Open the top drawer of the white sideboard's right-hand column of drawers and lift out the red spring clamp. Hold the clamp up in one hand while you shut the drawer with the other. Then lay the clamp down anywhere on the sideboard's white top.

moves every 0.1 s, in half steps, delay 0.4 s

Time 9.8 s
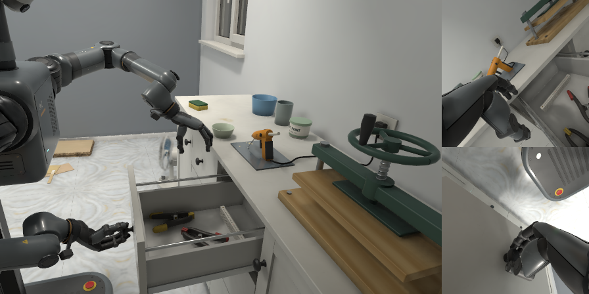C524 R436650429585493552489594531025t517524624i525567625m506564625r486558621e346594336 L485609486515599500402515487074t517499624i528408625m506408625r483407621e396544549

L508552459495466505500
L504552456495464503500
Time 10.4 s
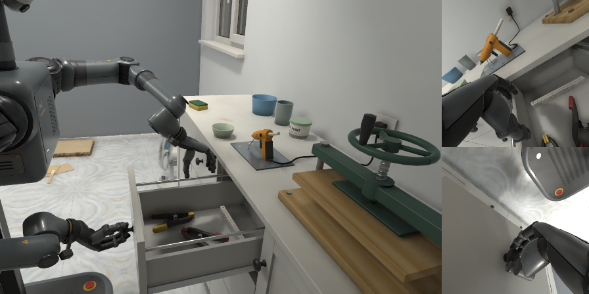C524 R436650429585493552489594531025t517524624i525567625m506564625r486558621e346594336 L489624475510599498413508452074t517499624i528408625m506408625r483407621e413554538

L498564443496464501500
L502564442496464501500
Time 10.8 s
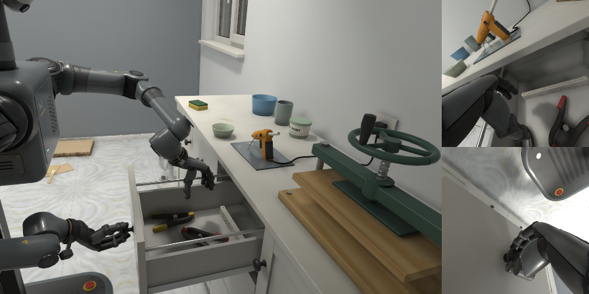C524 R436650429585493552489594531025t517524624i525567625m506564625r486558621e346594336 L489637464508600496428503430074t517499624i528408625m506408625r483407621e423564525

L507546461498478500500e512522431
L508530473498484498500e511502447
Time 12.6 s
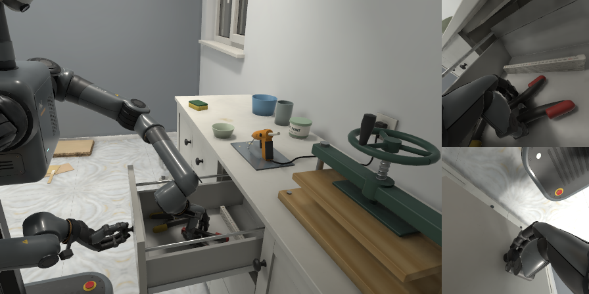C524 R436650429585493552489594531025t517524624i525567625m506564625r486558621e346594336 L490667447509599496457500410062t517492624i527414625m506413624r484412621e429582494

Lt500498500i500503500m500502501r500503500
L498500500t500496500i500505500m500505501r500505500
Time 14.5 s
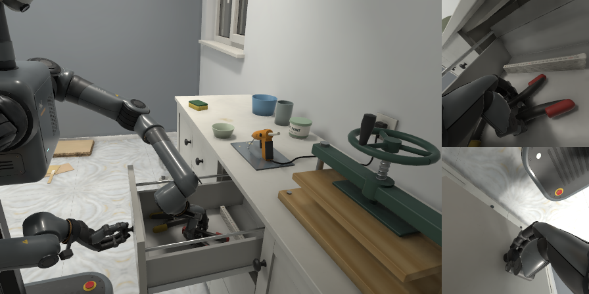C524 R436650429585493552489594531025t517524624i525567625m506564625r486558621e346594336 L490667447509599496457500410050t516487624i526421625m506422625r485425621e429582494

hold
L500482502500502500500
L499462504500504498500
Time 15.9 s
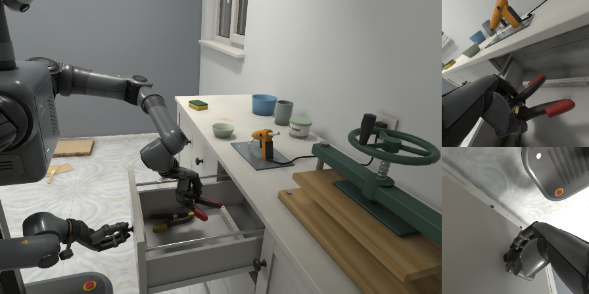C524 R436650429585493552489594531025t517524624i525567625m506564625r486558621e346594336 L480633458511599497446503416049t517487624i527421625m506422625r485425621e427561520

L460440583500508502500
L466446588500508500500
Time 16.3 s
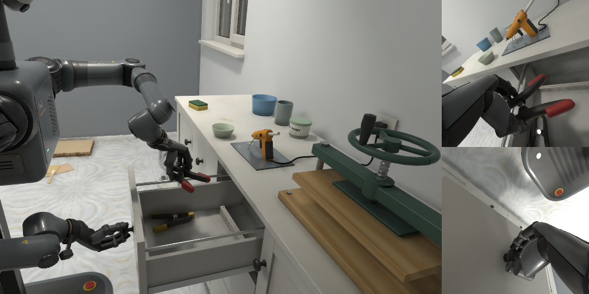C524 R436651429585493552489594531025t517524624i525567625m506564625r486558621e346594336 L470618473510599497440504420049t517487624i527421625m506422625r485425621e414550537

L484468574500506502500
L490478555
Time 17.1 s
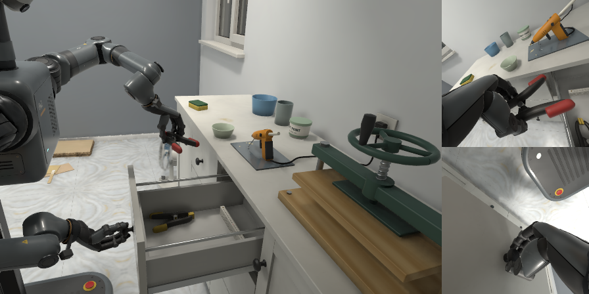C524 R436651429585493552489594531025t517524624i525567625m506564625r486558621e346594336 L461603503509599496433503426049t517487624i527421625m506422625r485425621e382538553

R496502499 L500498502
R512500504 L498494516
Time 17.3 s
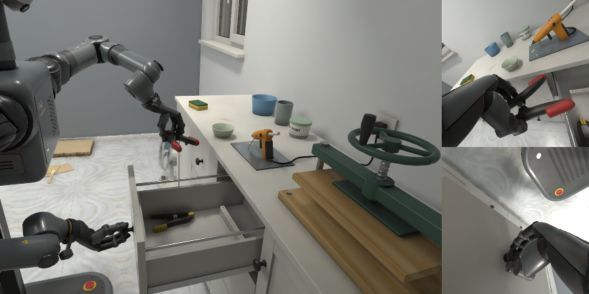C524 R436650429585493552489594531025t517524624i525567625m506564625r486558621e346594336 L461603503509600496433503426049t517487624i527421625m506422625r485425621e382538553

R535500511 L497488536500502500500
R566500521 L500484561500504500500
R591500531 L505482581500506500500
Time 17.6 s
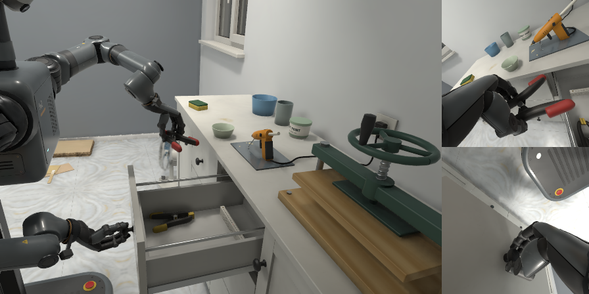C524 R436651429585493552489594531025t517524624i525567625m506564625r486558621e346594336 L461603503509600496433503425049t517487624i527421625m506422625r485425621e382538553

R604500534 L509482594498506500500
R610500535 L512482601498506502500
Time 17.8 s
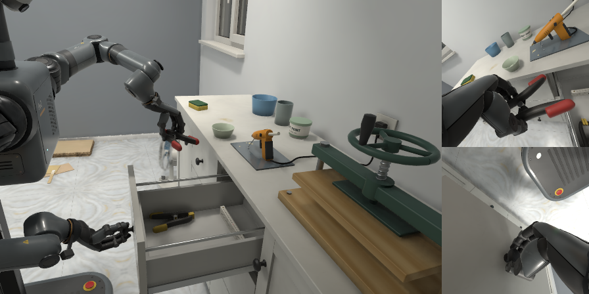C524 R438651429585493552489594532025t516524624i525566625m506564625r486558621e347596337 L460601506509599496433503426049t517487624i527421625m506422625r485425621e379537554

R610500537 L516484603500506502500
R610502537 L522488604500506500500
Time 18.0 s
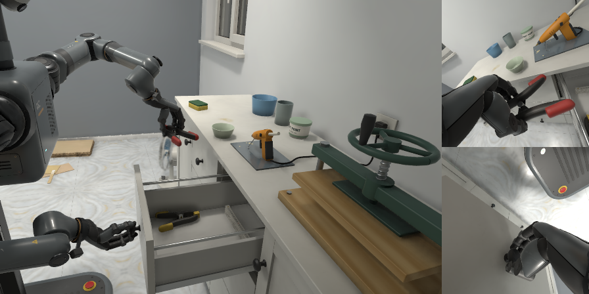C524 R444651431585493552489594532025t516524624i525566625m506564625r486558621e349599338 L460600512509600496432503427049t517487624i527421625m506422625r485425621e375537554

R610502537 L526492605498506500500
R612502538 L530494603498504500500
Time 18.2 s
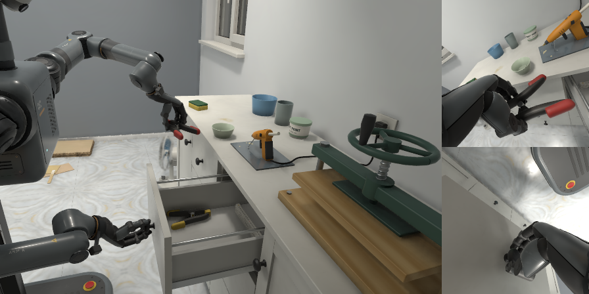C524 R457651436585492552489594532025t516524624i525566625m506564625r486558621e359611343 L462597525508600495430502429049t517487624i527421625m506422625r485425621e364535555

R610502537 L534496602500504500500
R610502537 L537498600500504500500
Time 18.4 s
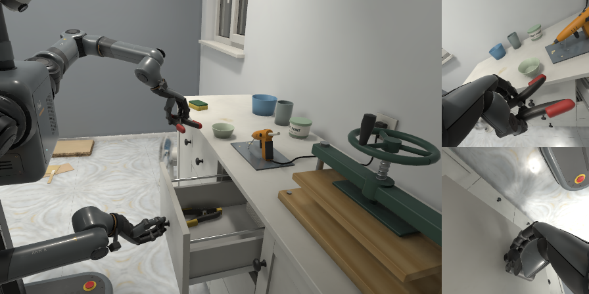C524 R465651438585492552489594532025t516524624i525566625m506564625r486558621e363614346 L463596534508600495428502430049t517487624i527421625m506422625r485425621e361534555

R610502537 L539500598500504500500
R606502537 L541500597500504500500
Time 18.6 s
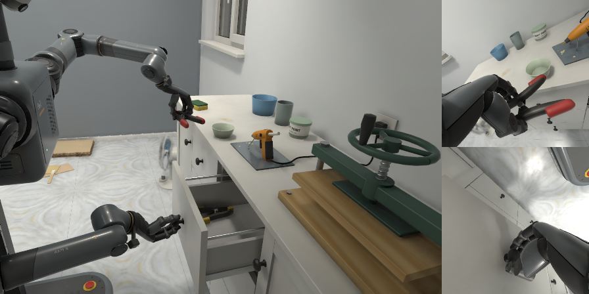C524 R478651443585492552489594532025t516524624i525566625m506564624r486558621e376622353 L467595548508600494427501432049t517487624i527421625m506422625r485425621e359535555

R594502533 L545504597500504500500
R579502529 L547504595500504500500
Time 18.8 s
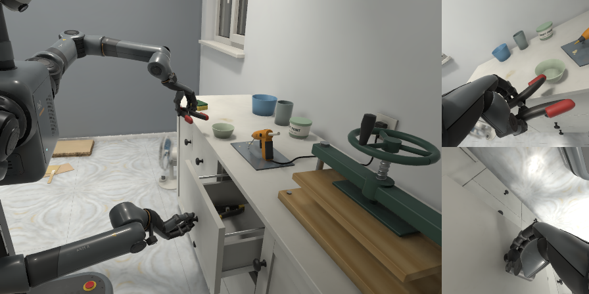C524 R486651446585492552489594532025t516524624i525566625m506564624r486558621e381624355 L469595556507600494426501433049t517487624i527421625m506422625r485425621e359535555

R560502522 L547504587500504500500
R542502516 L542504576
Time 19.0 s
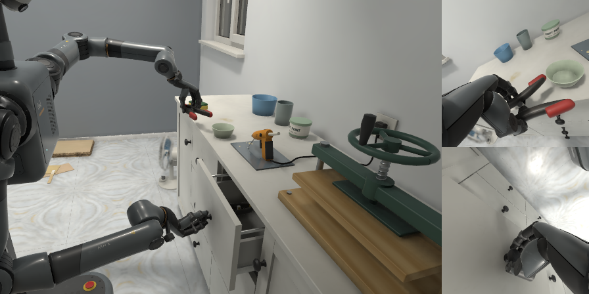C524 R499651450585492552489594532025t516523624i525566625m506564624r486558621e396627362 L474594569507600493424501434049t517487624i527421625m506422625r485425621e364538556

R533502513 L532504559500502498500
R527502510 L523504539500502498500
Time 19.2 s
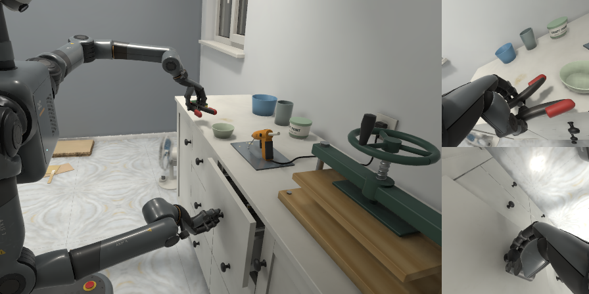C524 R507651453585492552489594532025t516523624i525566625m506564624r486558621e403627365 L479595579506600493423500436049t517487624i527421625m506422625r485425621e369541556

R515502506 L511502520
hold
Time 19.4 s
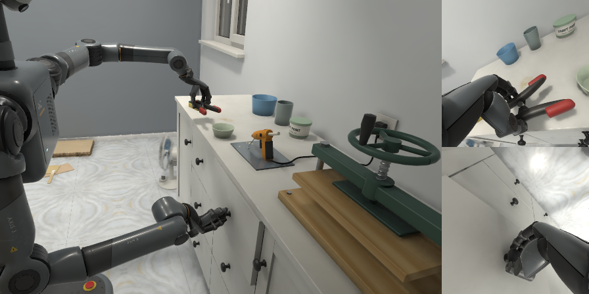C524 R511650454585492552489594532025t516524624i525566625m506564624r486558621e407627367 L484595588506600492423500437049t517487624i527421625m506422625r485425621e376544556

Lt505464490
hold
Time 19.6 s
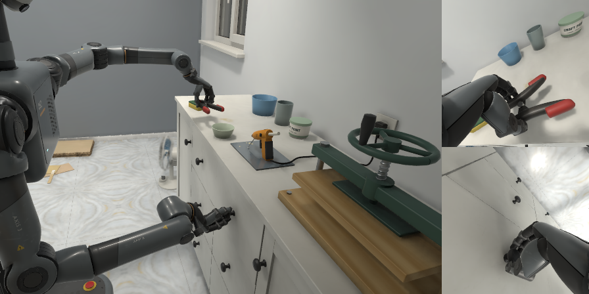C524 R514651455585492552489594532025t516523624i525566625m506564624r486558621e408627367 L486596591506599492422500437049t517487624i527421625m506422625r485425621e378545555

R508502503t503528492i499484495m500492497 L502504500
R502500500t501510498i500494499m500497499 L502516500
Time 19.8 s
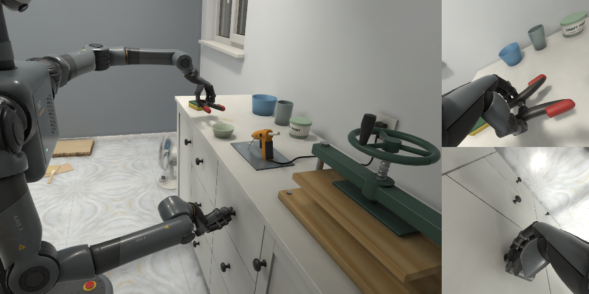C524 R514651455585492552489594532025t516523624i525566625m506564624r486558621e409627368 L487596593506599492422500437049t517487624i527421625m506422625r485425621e380546555

R496500497t500499500i500501500m500501500r500501500 L502534500
R498500500500500500500t500499500i500501500m500501500r500502500 L502550500
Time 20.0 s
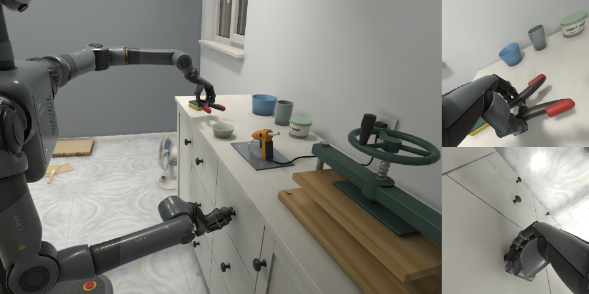C524 R514651455585492552489594532025t516523624i525566625m506564624r486558621e409627368 L487596593507599492422500437049t518487624i527420625m506422625r485425621e380546555

R498500500t500499500i500502500m500502500r500503500 L500554500
Rt500499500i500502500m500502500r500503500 L498544500
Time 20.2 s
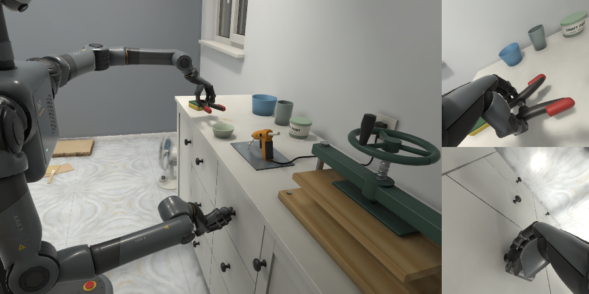C524 R514651455585492552489594532026t516523624i525566625m506564624r486558621e409627368 L487596593507599492422500437049t518487624i527420625m506422625r485425621e380546555

Rt500496500i501505500m500506500r499507500 L498530500t502464491r500505499
Rt500492499i501509499m500511500r499515500 L500520500
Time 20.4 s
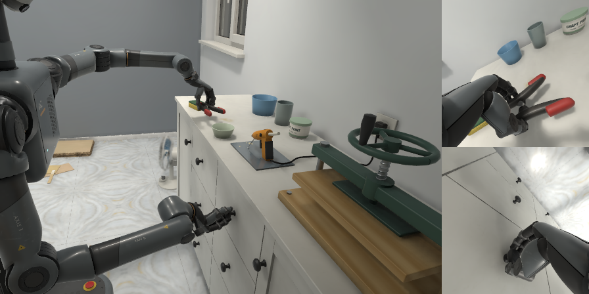C524 R513651455585493552489594531029t517521624i525567625m506565625r486559621e409627367 L487601593506599492422500437049t518487624i527420625m506422625r485425621e380547555

Rt500489499i501513499m500515500r498519500 L500516500
Rt500490500i501513500m500515500 L500510500
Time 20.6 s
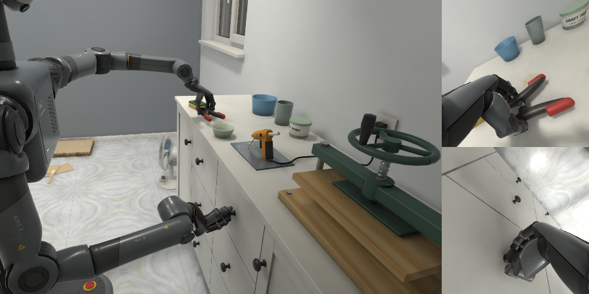C524 R513651455585492552489594532031t517520624i525569625m506566625r486561621e409627367 L487608593506599492422500437049t518487624i527420625m506422625r485425621e380550555

Rt500494500r499512500
hold
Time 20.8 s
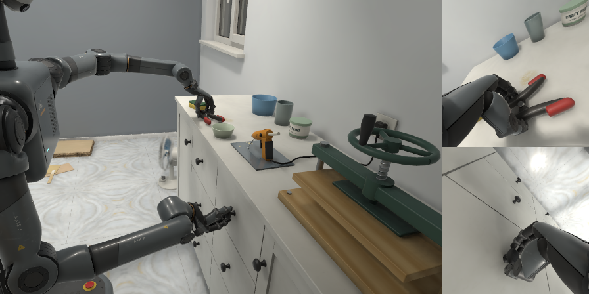C524 R513651455585492552489594531036t517518624i526571625m506569625r486565621e409627367 L487609593507599492422500437049t518487624i527421625m506422625r485425621e380551555

Rm500501500
R498500500 Lt501472494i499516497m500509498r500504499
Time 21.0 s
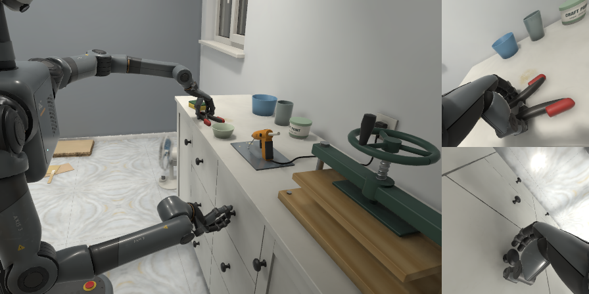C524 R513651455585492552489594531052t517511623i527580625m506579625r485578621e409627367 L487611593507599492422500437049t518487624i527421625m506422625r485425621e381551555

R483500494 L498500500t500490499i500506499m500503499r500501500
R461500487 L498496500t500501500i500499500m500499500r500499500
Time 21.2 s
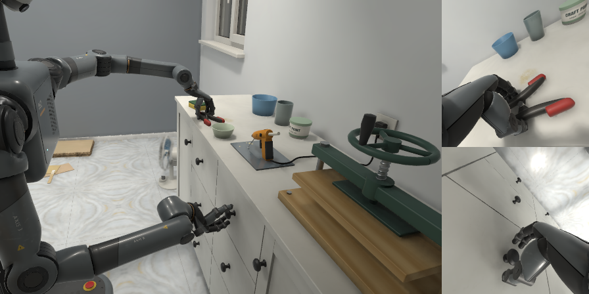C524 R513651455585492552489594532062t517507624i527586625m506586625r484585621e409627367 L487611593507599492422500437049t518487624i527421625m506422625r485425621e381552555

R437500477 Lt500501500r500499500
R417498472 L500494500t500501500i500498500m500498500r500498500
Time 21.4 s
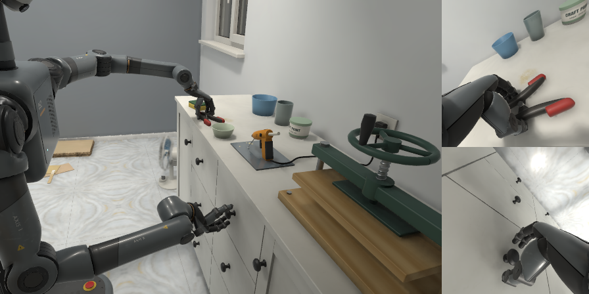C524 R513651455585492552489594532063t517507623i527586625m506586625r484586621e408627367 L487611593507599492422500437050t518487624i527421625m506422625r485425621e381552555

R409498469 L500482498t500501500i500498500m500498500r500497500
R413498470 L498462498t500505500i501494500m500494500r499493500
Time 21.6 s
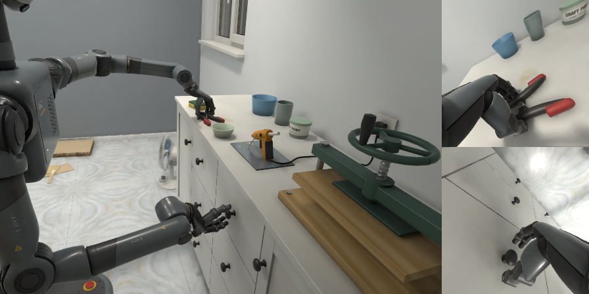C524 R509651454585493552489594531063t517507623i527586625m506586625r484586621e405627366 L487611593507599492422500437052t517489624i527420625m506421625r485425621e380551555

R433500477 L493440493t500509500i501490500m500490500r499488500
R456500486 L484428486i501490500m500490500r499488500
